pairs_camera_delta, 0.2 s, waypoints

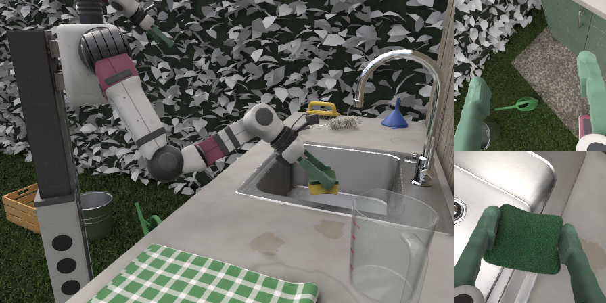R 238 58 826, 77 63 10, -15 33 -93, 67. L -245 -425 1306, 57 45 68, 57 38 -73, 100. Camera 1311, 0 -95 -33

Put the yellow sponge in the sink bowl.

R: position x=-4 y=-8 z=+29 rotation rx=+0.0 ry=-5.9 rz=+4.8 grip=-2 | L: position x=+0 y=+0 z=+0
